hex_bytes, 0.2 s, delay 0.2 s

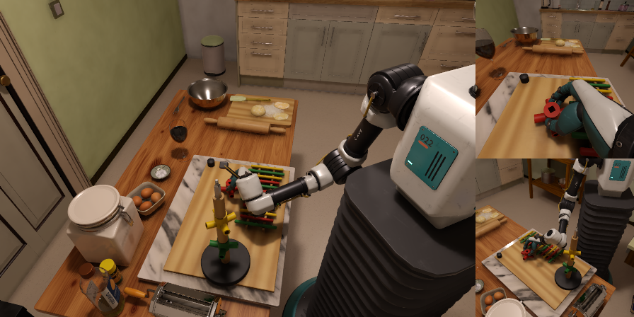R -50 885 800, -51 82 25, 43 0 90, 30, tips 14 22 125, 25 66 126, 6 67 125, -10 41 57, -21 40 52. Base. Camera 1712, -2 69 73, 100 3 0

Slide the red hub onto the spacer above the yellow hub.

95077769B8D07D45E2D768008008008008008008008008008058167FA7FB80C7F5800800800
